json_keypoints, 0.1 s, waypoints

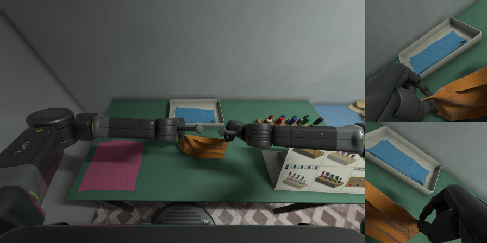R 404 -203 123, 0 9 -100, 100 -3 0, 0, tips 17 39 123, 19 53 124, 6 45 62, -10 43 56, -22 42 51. L 419 2 123, -1 -14 -99, -100 8 0, 0, tips 17 -39 123, 19 -54 124, 6 -45 63, -10 -43 56, -22 -41 51. Base. Head 0 52. Camera 67 -1 678, 62 0 -79, 0 -100 0
{"right": {"points": [403.7, -213.3, 242.5, 394.3, -202.5, 123.0, 414.2, -203.0, 123.0], "thumb": [16.9, 39.2, 123.1], "index": [19.3, 53.2, 123.8], "middle": [6.4, 44.7, 62.4], "ring": [-9.9, 42.8, 55.8], "little": [-22.0, 41.6, 51.0]}, "left": {"points": [420.4, 18.2, 241.9, 409.3, 2.6, 123.1, 429.2, 1.1, 123.1], "thumb": [17.4, -39.4, 122.8], "index": [18.8, -53.5, 123.7], "middle": [6.4, -44.8, 62.9], "ring": [-9.9, -43.0, 56.2], "little": [-22.1, -41.3, 51.0]}, "base": [0.0, 0.0, 0.000], "head": [0.001, 0.907]}

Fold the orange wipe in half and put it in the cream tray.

{"right": {"points": [405.1, -212.1, 254.5, 396.5, -201.6, 134.9, 416.5, -202.3, 135.0], "thumb": [17.3, 54.2, 116.9], "index": [19.2, 39.6, 117.7], "middle": [6.3, 44.1, 63.2], "ring": [-10.0, 42.2, 55.9], "little": [-21.6, 41.5, 51.7]}, "left": {"points": [425.3, 18.9, 253.8, 412.0, 3.4, 135.2, 431.9, 1.6, 134.9], "thumb": [17.1, -54.5, 116.7], "index": [19.6, -39.8, 117.5], "middle": [6.3, -44.2, 63.5], "ring": [-10.0, -43.1, 56.1], "little": [-21.5, -41.6, 51.6]}, "base": [-0.3, 0.8, 0.001]}
